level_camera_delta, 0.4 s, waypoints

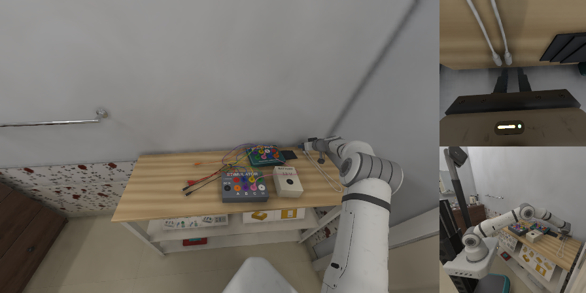R 521 634 676, -12 71 69, -99 0 -17, 20. Base. Head 46 43. Camera 663, 0 68 73, 100 0 0

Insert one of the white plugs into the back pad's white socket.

R503510483500500500500
